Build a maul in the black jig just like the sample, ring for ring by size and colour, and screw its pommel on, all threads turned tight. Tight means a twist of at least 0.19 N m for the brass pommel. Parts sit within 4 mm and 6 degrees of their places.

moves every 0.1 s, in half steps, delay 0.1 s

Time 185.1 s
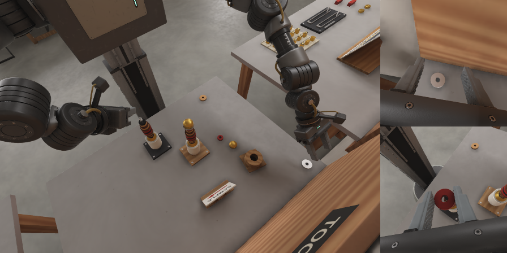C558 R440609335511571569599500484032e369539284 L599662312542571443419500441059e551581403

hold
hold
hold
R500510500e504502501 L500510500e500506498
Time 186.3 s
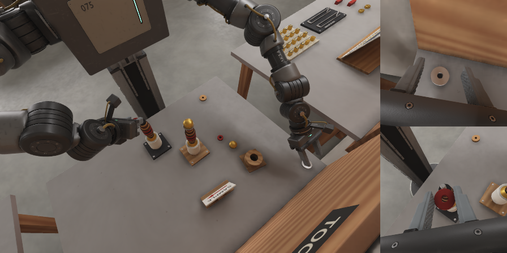C558 R441625335512571570599500484032e370552284 L599677312542571443419500441059e551595402

hold
R498500502
hold
hold
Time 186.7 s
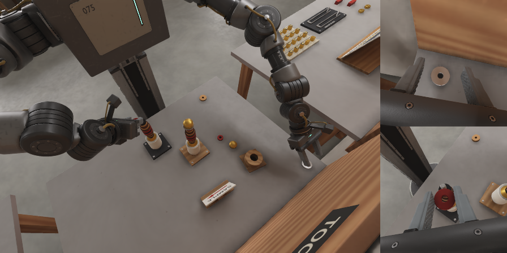C558 R440625335512571570599500484032e370553284 L599677312542571443419500441059e551596403

R500500508
R502500521
R503502529
R504504531
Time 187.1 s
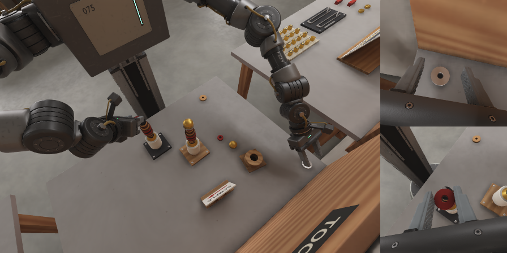C558 R441625338512571570599500484032e370554284 L599677312542571443419500441059e551596403

R503506525
R501506516
R501508506
R500510502
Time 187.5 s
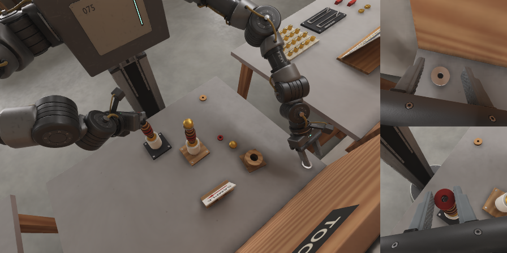C558 R441626342512571570599500484032e371556284 L599677312542571443419500441059e551596403

R500512500
R500512500
R500508500
R500504502
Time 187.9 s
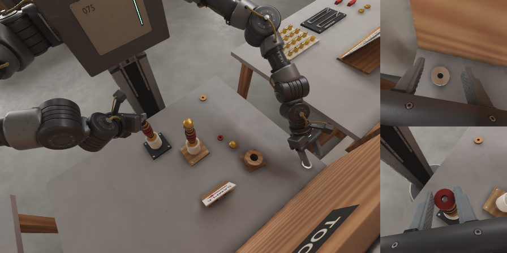C558 R441628342512571570599500484032e372557284 L599677312542571443419500441059e551596403

hold
hold
R500502500 L500508498
R500508500 L501520496
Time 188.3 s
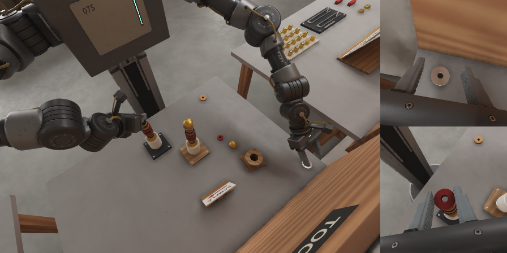C558 R441629342512571570599500484032e372557284 L599677312542571443419500441059e551596403

R500516500 L499538496
R500522500 L499550496
R500520500 L500544498
R500514500500500500516 L500530500500500500460
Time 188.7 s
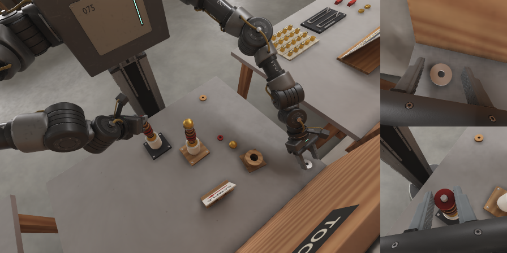C558 R441632342512571570599500484032e373559283 L599685311541571443419500441059e546602399

L500512500498500500460
L498504500500500500460
L502500500500500500460
L500500500500500500463
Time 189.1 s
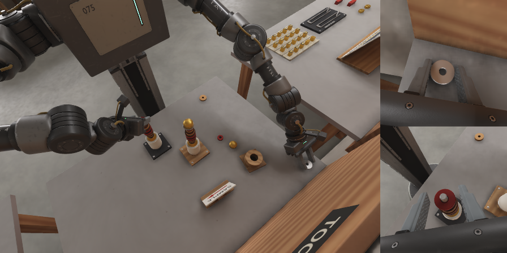C558 R441633342512571570599500484048e373560283 L599688311541571443419500441037e541606396

hold
R498498498500500500507 L498498500
R498488489 L494484497500504500500
R496480477500502500500 L483464491500510500500
